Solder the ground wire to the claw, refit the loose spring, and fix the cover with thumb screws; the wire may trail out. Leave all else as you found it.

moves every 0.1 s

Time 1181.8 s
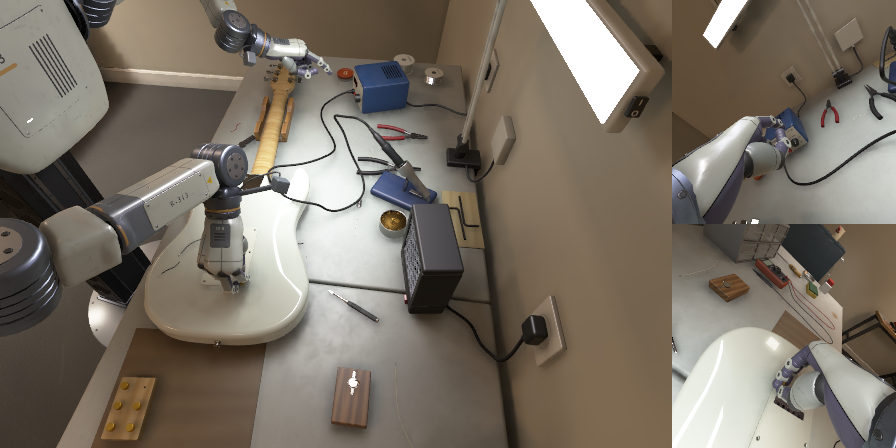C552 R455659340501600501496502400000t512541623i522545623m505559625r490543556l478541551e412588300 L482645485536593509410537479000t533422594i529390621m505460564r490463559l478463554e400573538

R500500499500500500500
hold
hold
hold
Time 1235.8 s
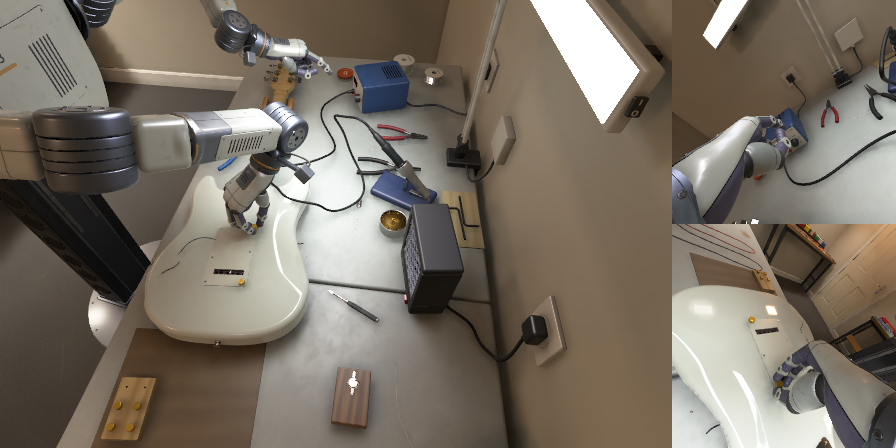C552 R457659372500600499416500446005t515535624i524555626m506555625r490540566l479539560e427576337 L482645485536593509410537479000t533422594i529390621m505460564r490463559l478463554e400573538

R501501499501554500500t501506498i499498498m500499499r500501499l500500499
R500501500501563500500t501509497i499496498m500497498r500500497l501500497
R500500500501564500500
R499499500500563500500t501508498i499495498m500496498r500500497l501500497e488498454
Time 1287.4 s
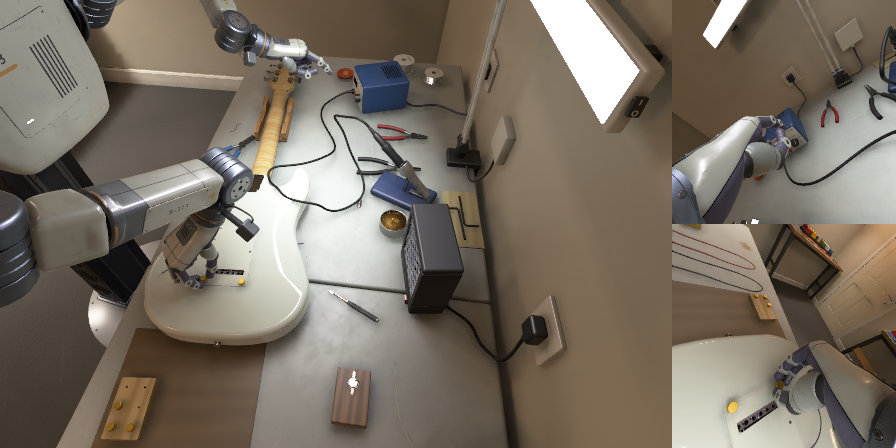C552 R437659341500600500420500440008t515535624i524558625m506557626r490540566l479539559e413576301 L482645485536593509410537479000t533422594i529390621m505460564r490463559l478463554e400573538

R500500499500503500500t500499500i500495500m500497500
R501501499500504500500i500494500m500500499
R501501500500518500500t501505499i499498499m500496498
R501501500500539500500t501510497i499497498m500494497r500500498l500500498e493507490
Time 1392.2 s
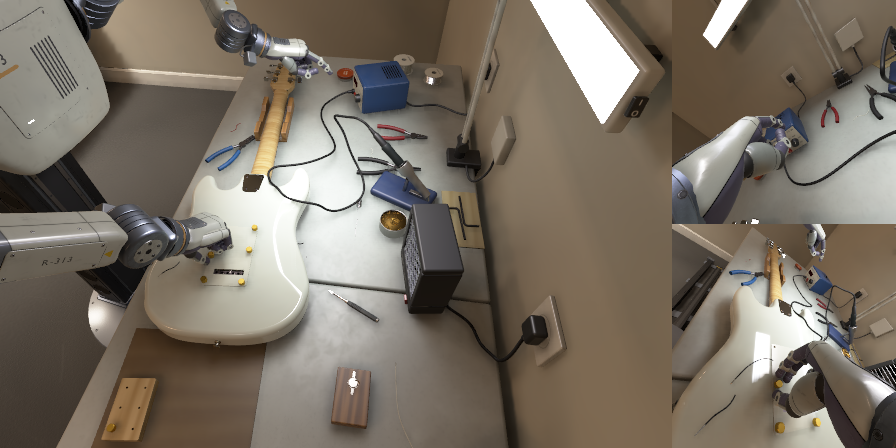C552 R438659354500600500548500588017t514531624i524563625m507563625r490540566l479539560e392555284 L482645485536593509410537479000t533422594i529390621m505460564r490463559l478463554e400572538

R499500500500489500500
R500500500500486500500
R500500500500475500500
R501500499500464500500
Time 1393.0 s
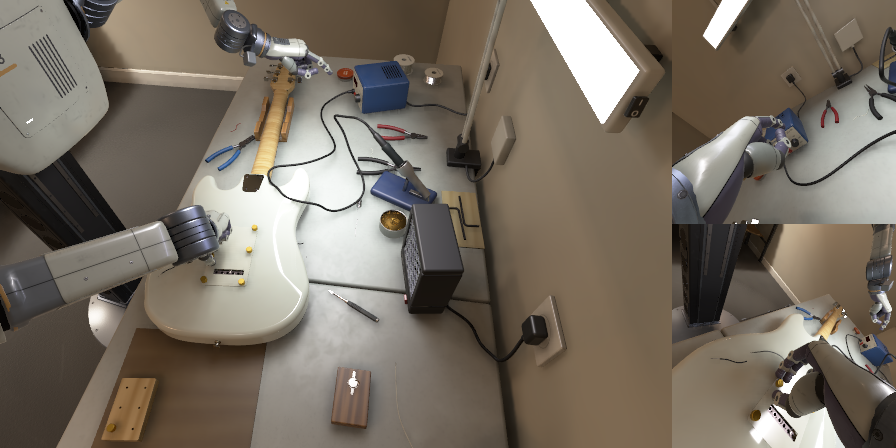C552 R438659354501600500466501594017t514531624i524563625m507563625r490540566l479539560e395579282 L482645484536593509410537479000t533422594i529390621m505460564r490463559l478463554e401572538

R500501501500439500500
R501500500499438500500e539499541
R501500500499438500500
R500500500499438500500e531494540
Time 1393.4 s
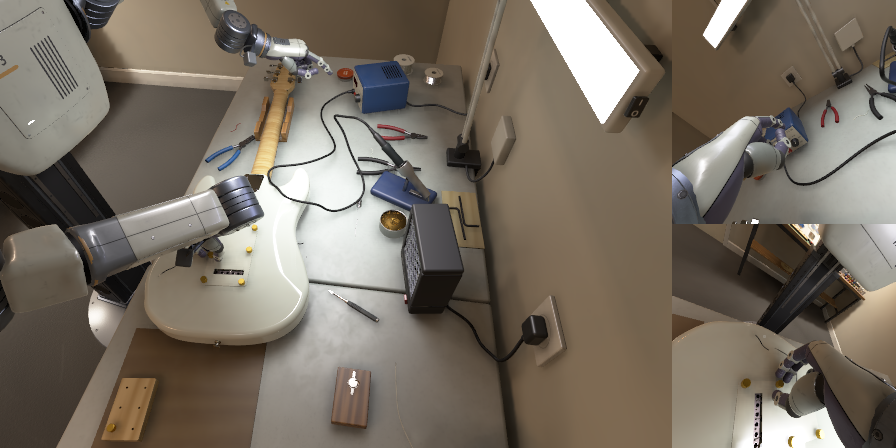C552 R438659354501600501409500542017t514531624i524563625m507563625r490540566l479539560e409581295 L482645485536593509410537479000t533422594i529390621m505460564r490463559l478463554e400573538

R500500500499438500500
R500500500499438499500e522491535
R500500500499438499500
R500500500499438499500e513487525
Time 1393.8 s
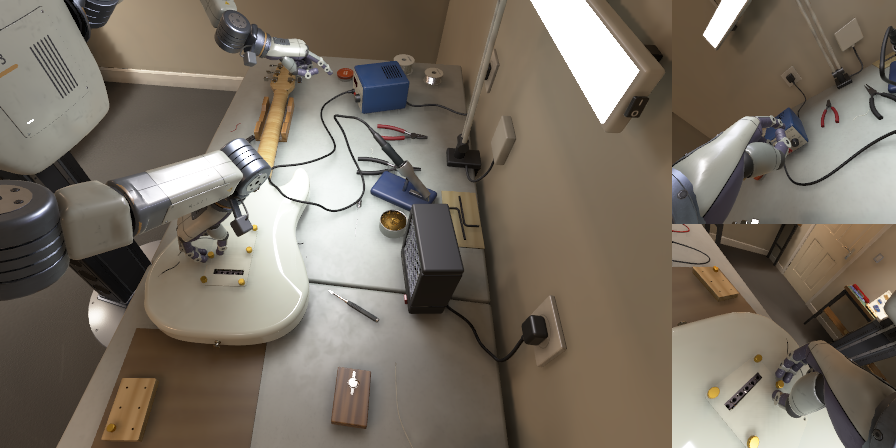C552 R438659355500600501406501465017t514531624i524563625m507563625r490540566l479539560e417578308 L482645485536593509410537479000t533422594i529390621m505460564r490463559l478463554e400572538

R500501500499448500500
R500500500499469500500
hold
hold
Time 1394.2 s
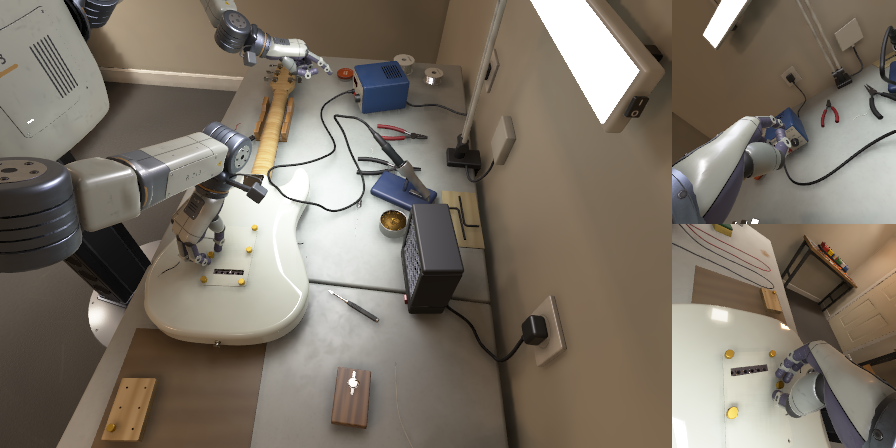C552 R438659355500600500433500426017t514531624i524563625m507563625r490540566l479539560e419576312 L482645485536593509410537479000t533422594i529390621m505460564r490463559l478463554e400572538

hold
R500501501500501500500t501504500i500497500m500496500
R500501501500502500500
R500501501500503500500t500504500i500496500m500496500
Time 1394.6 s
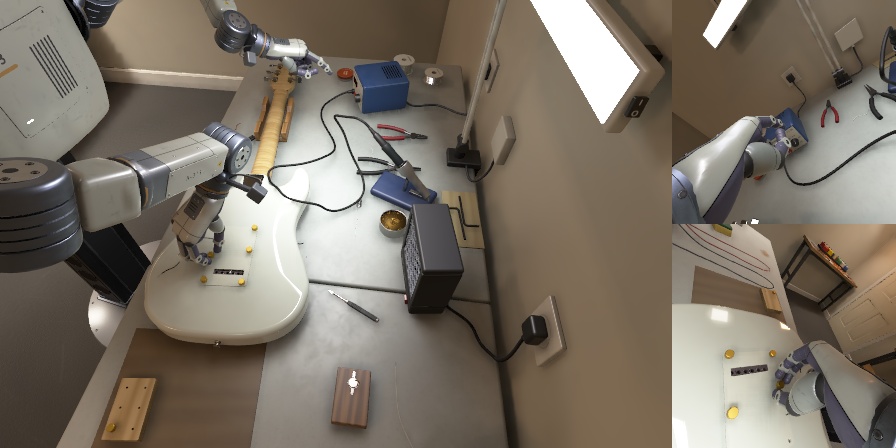C552 R438659355500600500432500427012t515534624i524561625m507560625r490540566l479539560e419576312 L482645485536593509410537479000t533422594i529390621m505460564r490463559l478463554e400572538

R500500500500503500500t500504500i500496500m500496500
R500500500500503500500i500496500m500495500
R500500500500506500500t500504500i500496500m500501500
R500500500500524500500t500499500i500496500e497502494
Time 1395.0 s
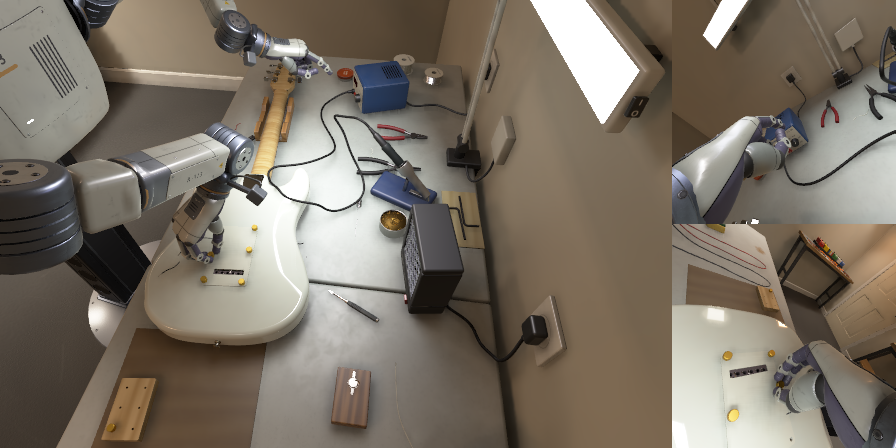C552 R438659355500600500429500430006t515536625i524557625m507558626r490540566l479539560e419576312 L482645485536593509410537479000t533422594i529390621m505460564r490463559l478463554e400572538

R500500499500544500500t500501499i500501500m499497499
R501500499500558500500t501506498i499498499m499494499r500500499l500500499e488509477
R500500499500561500500t501511497i499497498m499493498r500500497l500500497
R500500499500561500500t501511497i499495498l501500497e480507467
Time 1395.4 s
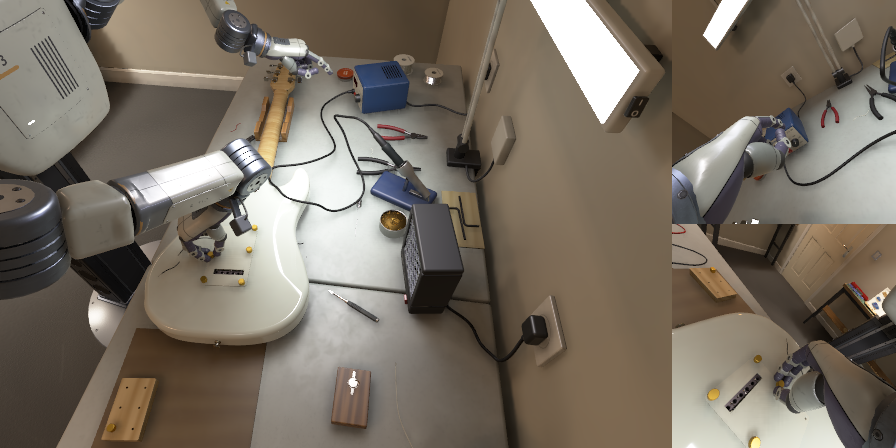C552 R438659355500600500401500486004t515538624i524556625m506557626r490540565l479539558e416579305 L482645485536593509410537479000t533422594i529390621m505460564r490463559l478463554e400572538

R499500499501561500500t501511496i499494498m500494497r500500497
R500500499501562500500t502512496r500500497l501501497e471502460
R499500499501562500500m500494497
R499499499500561500500r500500497l500500498e464497461
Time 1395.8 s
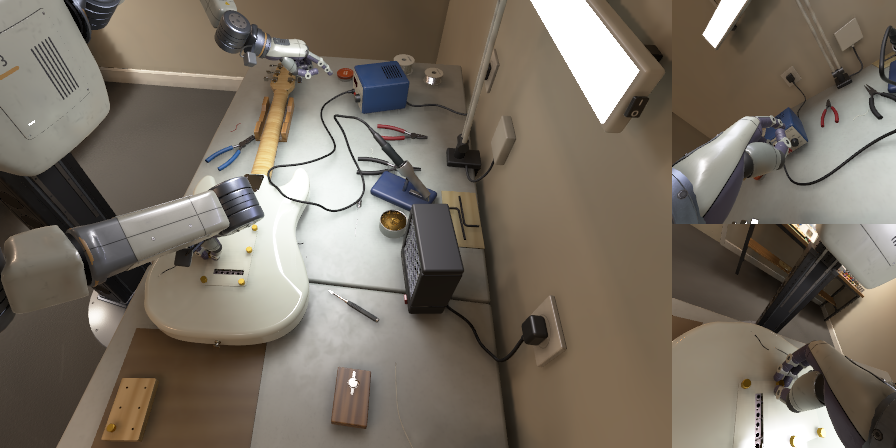C552 R438659354500600500421500561002t515538624i524556625m506556625r490540561l479540555e406581292 L482645485536593509410537479000t533422594i529390621m505460564r490463559l478463554e400573538

R499499500500561500500r500501497l500500498
R499500500500561500500e460489466
R499500500501560499500
R499499501501553499500r500501498l500501498e472477481
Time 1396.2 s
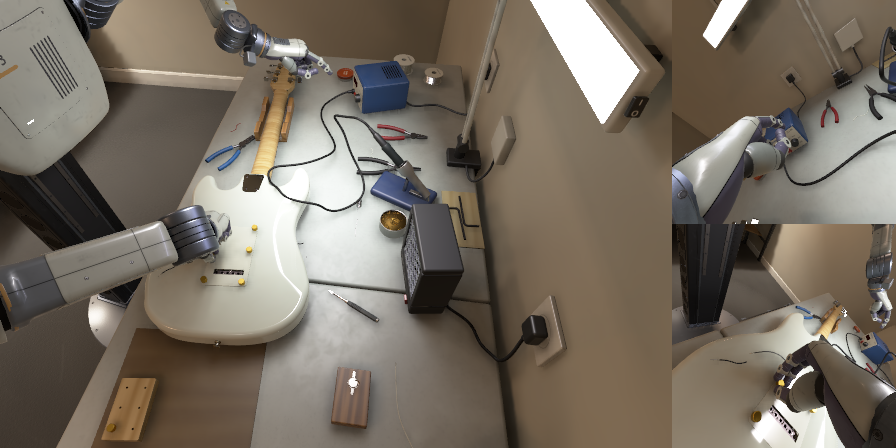C552 R437659354500600499486501599002t515538624i524556625m506555625r490541558l479540553e392578279 L482645484536593509410537479000t533422594i529390621m505460564r490463559l478463554e400572538

R500500501501546499500
R501500501500539500500
R501499501500532500500m500495498r499501499l500501499e506457511
R501499501500524500500e512457517
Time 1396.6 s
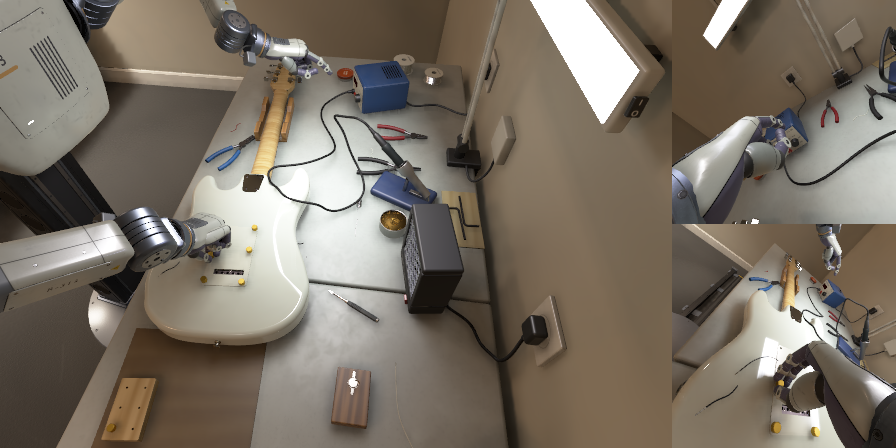C552 R437659354500600499539501592002t515538624i524556625m506555625r490542557l478541551e388566278 L482645485536593509410537479000t533422594i529390621m505460564r490463559l478463554e400573538

R501500501501518500500e511466516
R500500501501516500500
R500500502501515500500
R500500502500516500500
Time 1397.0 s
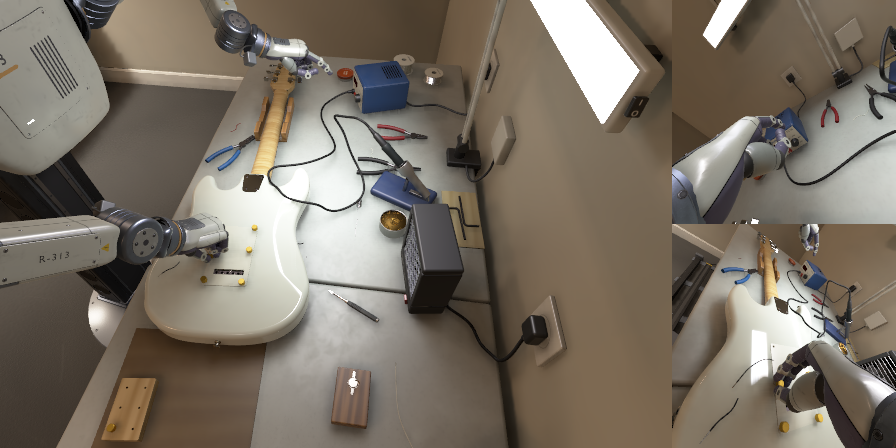C552 R437659354500600500557500582002t514538624i524555625m506555625r490542556l478542551e390559281 L482645485536593509410537479000t533422594i529390621m505460564r490463559l478463554e400573538

R500500501500516500500
R500499501500518500500
R500500501499528501500e486541487
R500500501499541501500e491546492 Le501498500
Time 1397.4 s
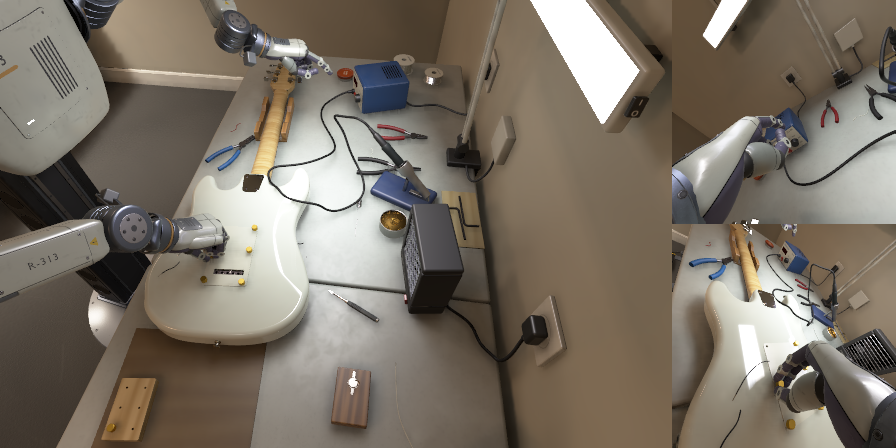C552 R437659354500600500575500566002t514538624i524555625m506555625r490542556l478542551e383573274 L482645485536593509410537479000t533422594i529390621m505460564r490463559l478463554e400572538

R501500501500553500500
R501500501500559499500e519542513
R502500501500562499500
R502500501500562499500e542531533
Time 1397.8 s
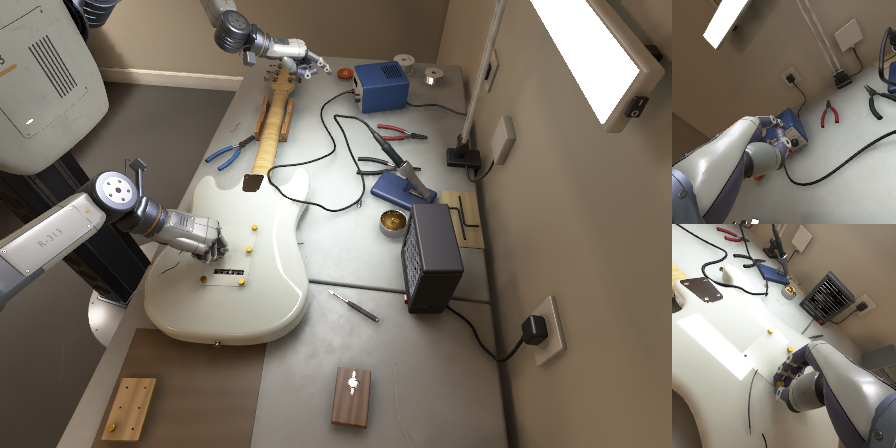C552 R437659355500600500600500501002t514538624i524555625m506555625r490542556l478542551e388588277 L482645484536593509410537479000t533422594i529390621m505460564r490463559l478463554e401572538

R502500500500562500500e546525542
R502500500499563500500e546522546
R502500500499563501500e544510548
R502500500499563501500e542492547
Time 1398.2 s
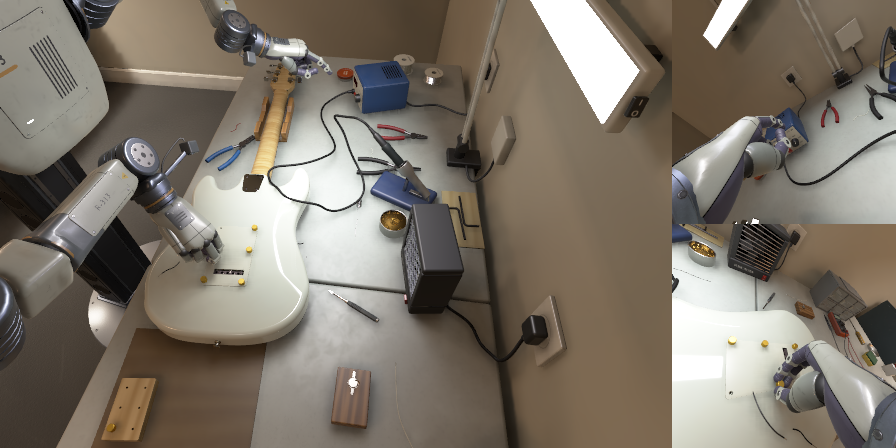C552 R437659355501600501571500430002t514537624i524555625m506555625r490542556l478542551e404596292 L482645485536593509410537479000t533422594i529390621m505460564r490463559l478463554e400572538

R502500500499563501500e539475545
R502500500499562501500e532468540
R501499499499549501500e521472528
R501499499499528501500
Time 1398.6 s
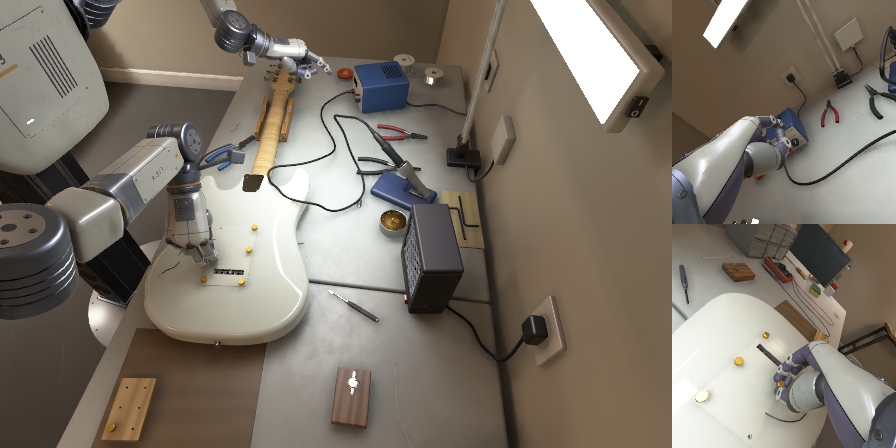C552 R438659355502600500504500400002t514538624i524555625m506555625r490542556l478542551e416586306 L482645485536593509410537479000t533422594i529390621m505460564r490463559l478463554e401572538

Rt504513496
hold
hold
R500500500500500500500
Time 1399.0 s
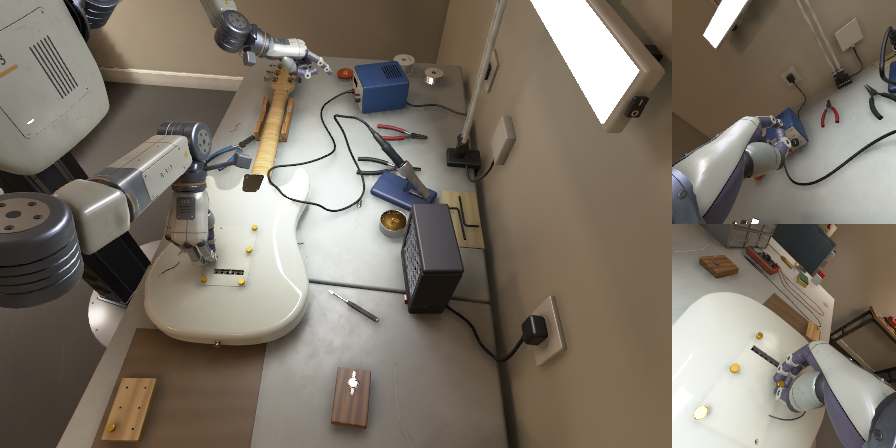C552 R437659355501600500496500400002t514538624i524555625m506555625r490542556l478542551e417585308 L482645485536593509410537479000t533422594i529390621m505460564r490463559l478463554e400572538

hold
hold
hold
R500500500500500500500
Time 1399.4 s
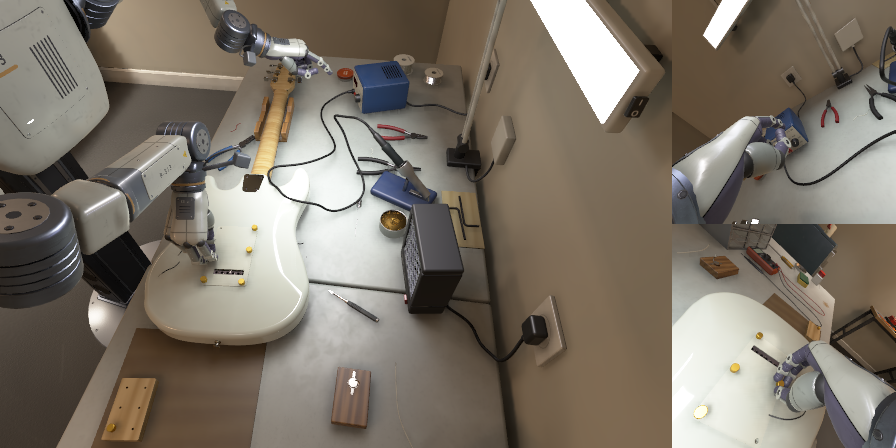C552 R437659355502600500496500400002t514538624i524555625m506555625r490542556l478542551e417585307 L482645485536593509410537479000t533422594i529390621m505460564r490463559l478463554e400572538

hold
hold
hold
R501500499500499502500t504511496e501495501
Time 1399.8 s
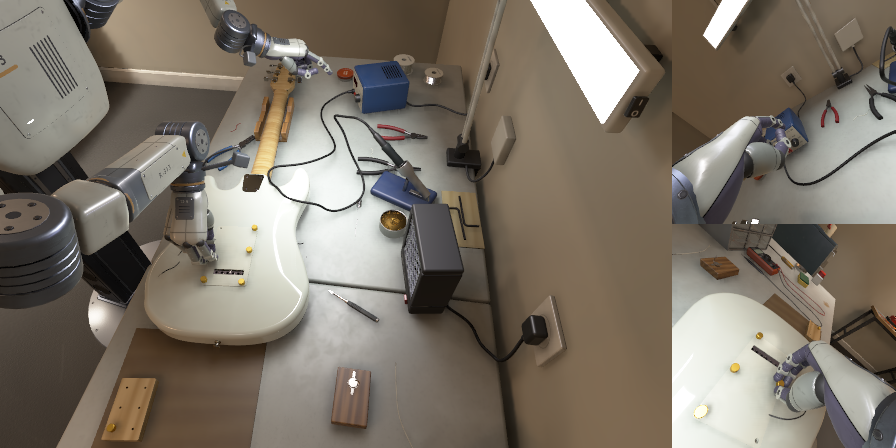C552 R437659355503600500496500400002t514538624i524555625m506555625r490542556l478542551e417585307 L482645485536593509410537479000t533422594i529390621m505460564r490463559l478463554e400572538

R501499499500498503500t502505498i499498499m500498499e502490503
Rt500499500i500501500m500501500e502490503
R501499499499494502500t500498500i500503500m500503500e502489503
R501499499500477501500t500496500i500505500m500505500
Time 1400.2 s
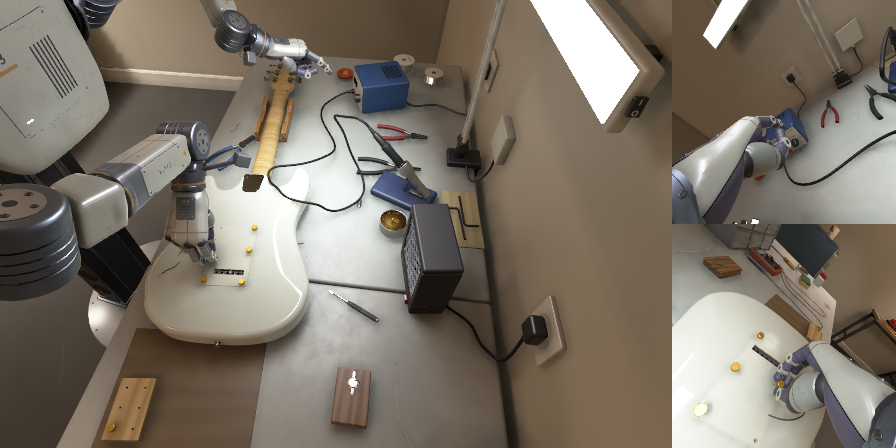C552 R438659355501600500500500400006t514536624i524557625m506557625r490542556l478542551e417582308 L482645485536593509410537479000t533422594i529390621m505460564r490463559l478463554e401572538

R500499499500456501500t501495500i500506500m500506500r500498502l500499501e494480490
R499500500500442501500t501496500m500505500r500498506l501498505
R498500500499439500500m500502500l500499504
R499500499500439500500l501498503
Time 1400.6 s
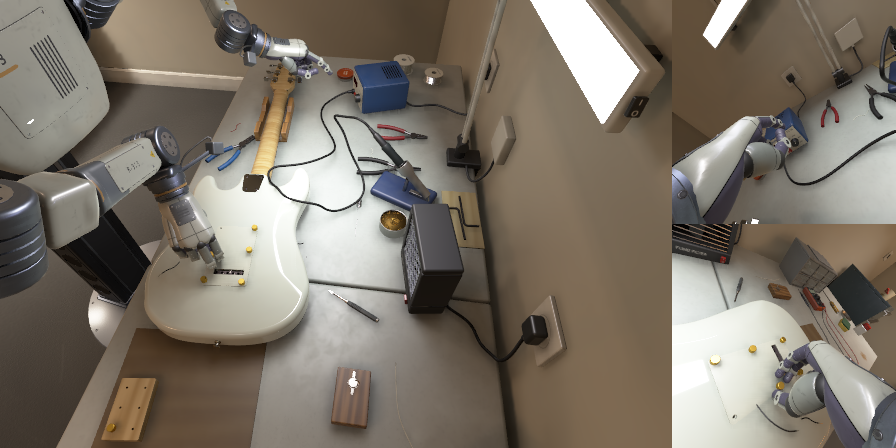C552 R438659355500600500560500420017t515531624i524563625m506563625r490540561l478540555e414574303 L482645485536593509410537479000t533422594i529390621m505460564r490463559l478463554e400572538

R499500499500439500500r500500502l501499504
R499499499500439500500r500500502e459493453
R499499500500439500500r500500502l500501503e448509445
R500500499501438500500r500500502l500500502e443514448
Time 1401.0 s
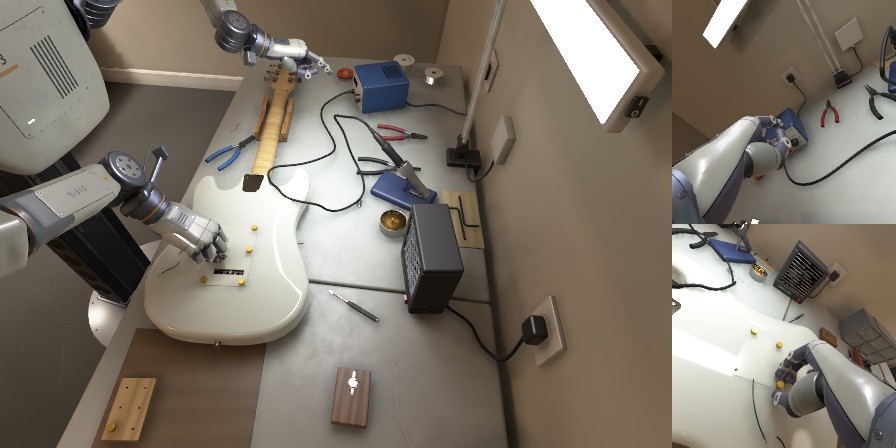C552 R437659355499600499599501486017t515531624i524563625m506563625r490540564l479539558e400570287 L482645485536593508410537479000t533422594i529390621m505460564r490463559l478463554e400572538

R501500498501439499500r500500502l500500501
R501500498501439499500e474469486
R501499500501442499500
R502499500501457500500
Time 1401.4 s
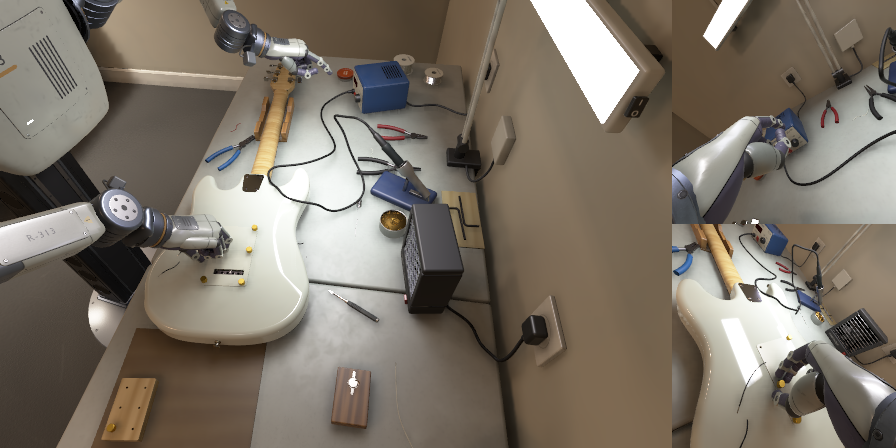C552 R436659355500600499580500560017t515531624i524563625m506563625r490540566l478539559e389563280 L482645484536593509410537479000t533422594i529390621m505460564r490463559l478463554e400572538

R503499499501474500500e511468518
R502500498501486501500e508482513
R501500498500490500500e505491508
R500500499500490500500e504493506
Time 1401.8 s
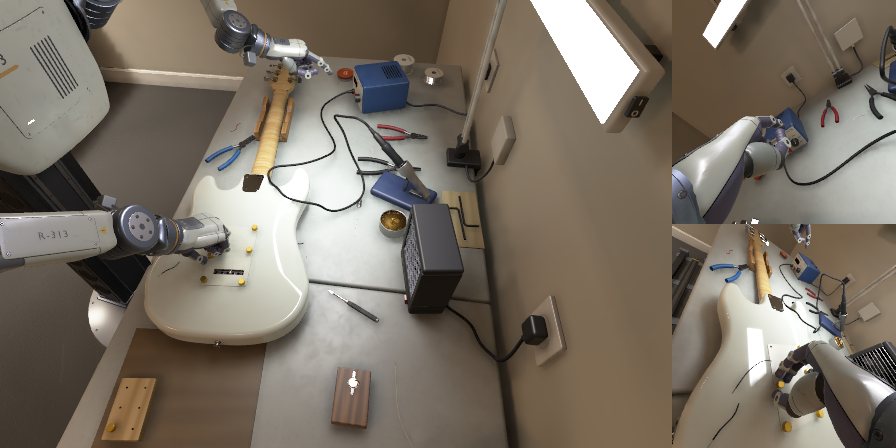C552 R437659354500600500561500579017t515531624i524563625m506563625r490540566l478539559e392553285 L482645485536593509410537479000t533422594i529390621m505460564r490463559l478463554e400572538

R501500500500490500500e502498502
R502500500500490500500e500503498
R501500500500490500500e496510492
R500500500500489500500
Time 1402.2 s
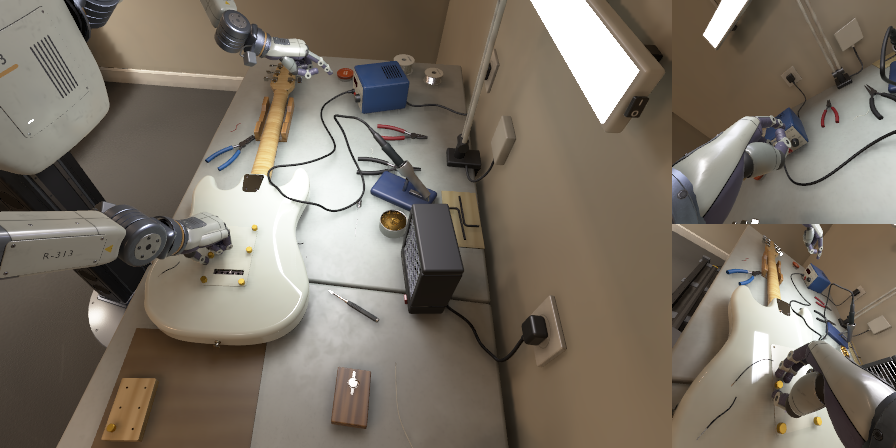C552 R438659354500600500551500586017t515531624i524563625m506563625r490540566l478539559e393554285 L482645485536593509410537479000t533422594i529390621m505460564r490463559l478463554e400572538

R499500501500489500500
R500500500500489500500
R500500500500484500500
R500500500500472500500e491548486
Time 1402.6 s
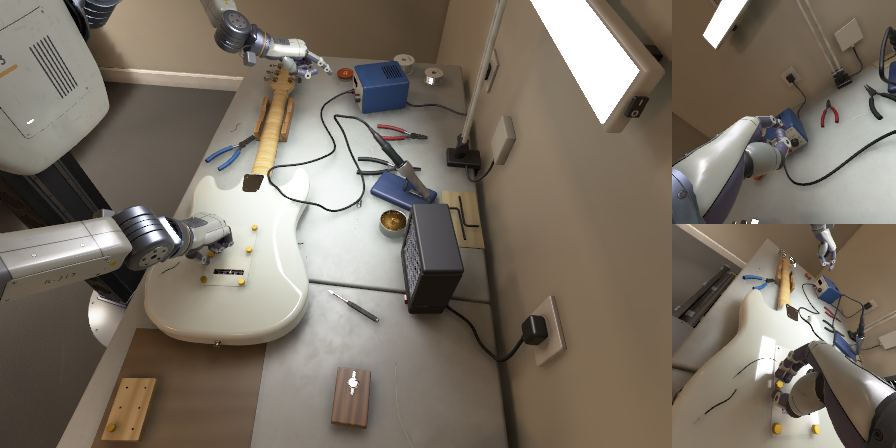C552 R437659354500600499537500593017t515531624i524563625m506563625r490540566l478539559e389565279 L482645485536593509410537479000t533422594i529390621m505460564r490463559l478463554e400572538

R500500500500462500500e496556491
R501500498500453500500
R501501499500446500500
R501499501500440500500e535516527
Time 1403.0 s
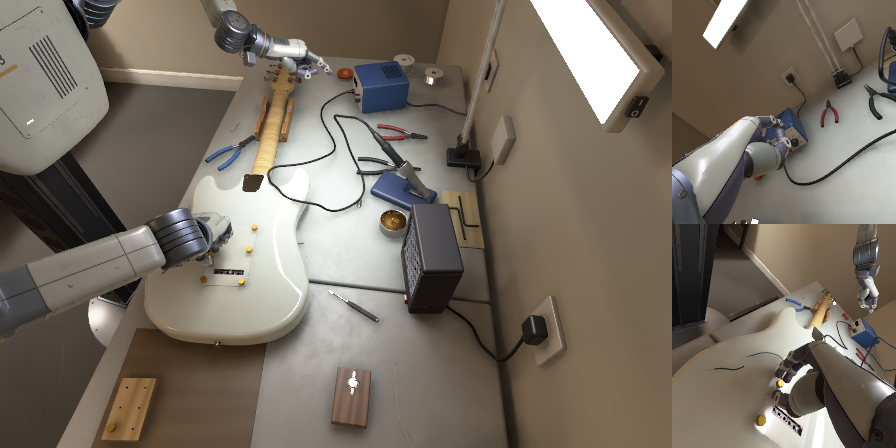C552 R438659354500600499482501598017t515531624i524563625m506563625r490540566l478539559e391582279 L482645484536593509410537479000t533422594i529390621m505460564r490463559l478463554e401572538

R500500502500438500500e542507535
R501500501500438500500
R501501500499438500500e539498540
R501499500499438500500 Le500499500
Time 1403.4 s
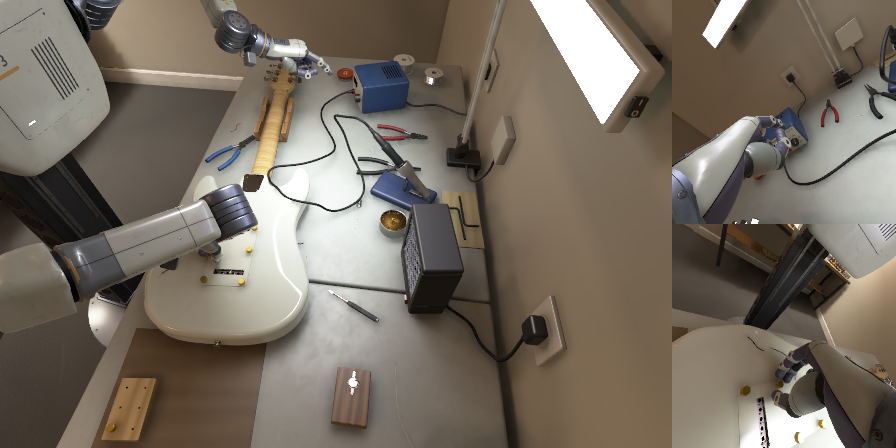C552 R438659354500600501417500556017t515531624i524563625m506563625r490540566l478539559e405585291 L482645485536593509410537479000t533422594i529390621m505460564r490463559l478463554e400573538

R500500500499438499500
R500500501499438499500e527487539
R500501500499438499500
R501500500498438499500e518485531
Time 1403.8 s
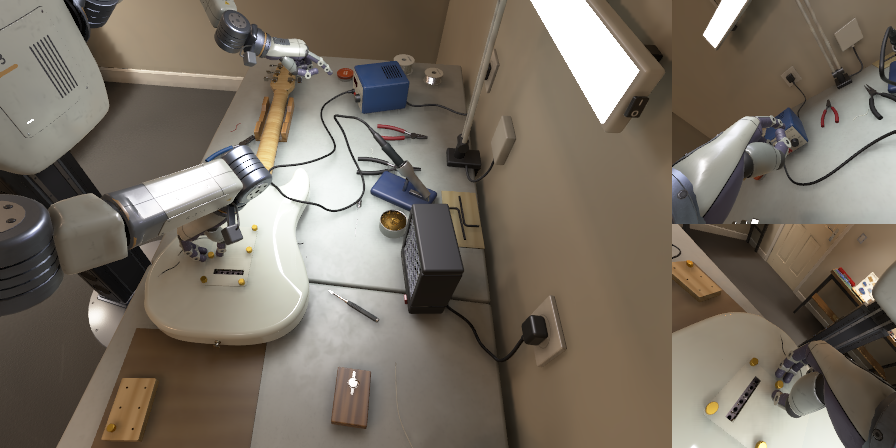C552 R438659355501600501402501481017t515531624i524563625m506563625r490540566l478539559e416581305 L482645485536593509410537479000t533422594i529390621m505460564r490463559l478463554e401572538

R500500500498438500500
R500500500499451500500e509488518
R500499500499474500500
hold
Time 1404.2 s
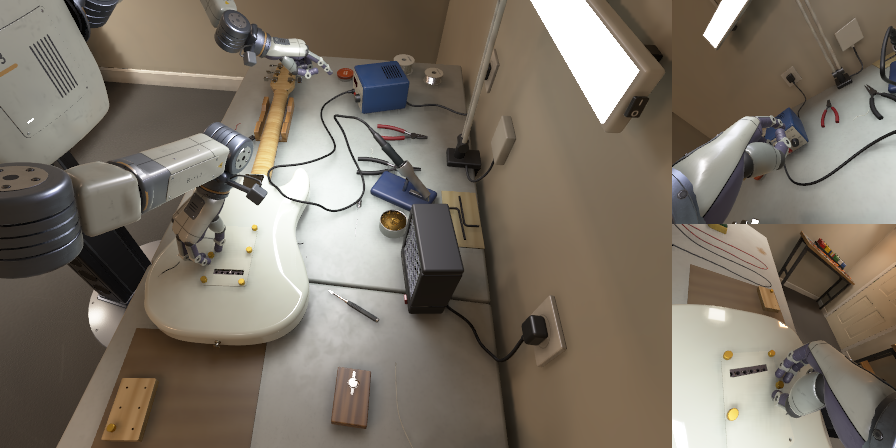C552 R438659355500600500432500427017t515531624i524563625m506563625r490540566l478539559e419577312 L482645485536593509410537479000t533422594i529390621m505460564r490463559l478463554e401572538

hold
R500500500500500500500
R500500500
hold
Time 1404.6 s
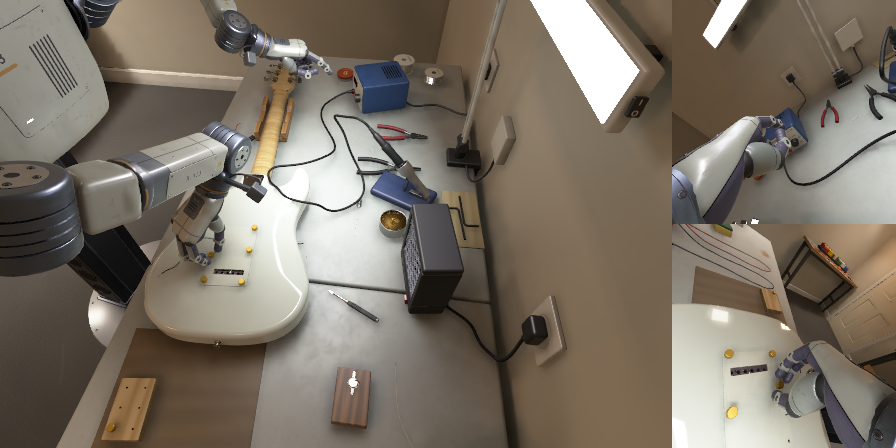C552 R438659355500600500433500426017t515531624i524563625m506563625r490540566l478539559e419577312 L482645485536593509410537479000t533422594i529390621m505460564r490463559l478463554e401572538

Rt500505500i500496500m500495500
R500501500500501500500
R500501500500502500500i500496500m500495500
R500501500500503500500t500504500i500496500m500495500
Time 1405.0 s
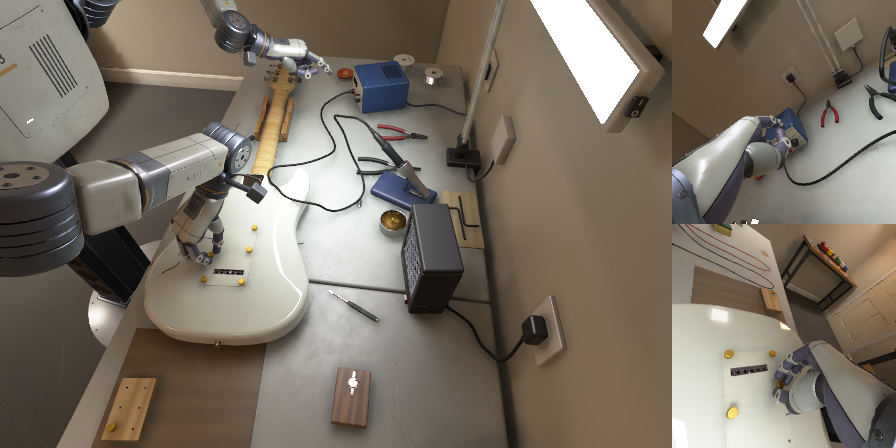C552 R438659355500600500432500427009t515535624i524559625m506558625r490540566l478539559e419577312 L482645485536593509410537479000t533422594i529390621m505460564r490463559l478463554e401572538

R500500500500503500500t500504500i500496500m500495500
R500500500500503500500t500499500i500496500m500500499
R500500500500508500500i500496500m500501499
R500501500500526500500i500495500
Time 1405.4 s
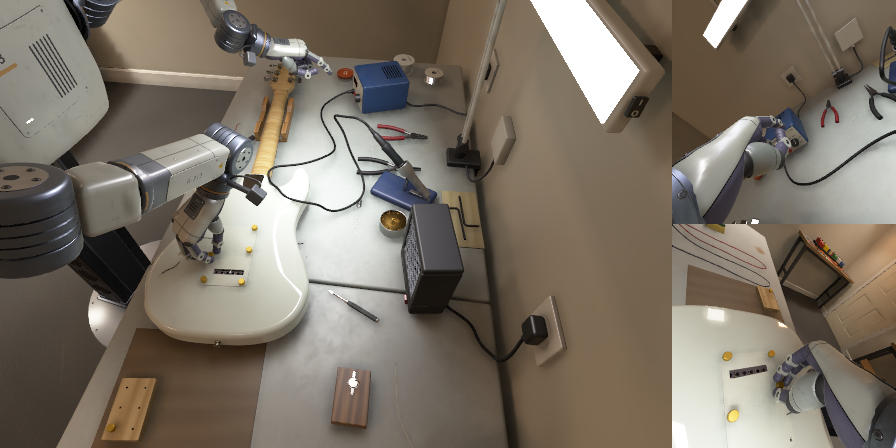C552 R438659355500600500428500430007t515535625i524555626m506558625r490540566l478539559e419577312 L482645485536593509410537479000t533422594i529390621m505460564r490463559l478463554e401572538

R500501500500545500500t500505499i499499499m500497499e493509485
R500501500501557500500t501510497i498498498m500495498r500500498l500501498
R501500500501560500500t501512497i498497498m500494498r500500497l501500497e483508471
R500499500501562500500t501509498l501501497
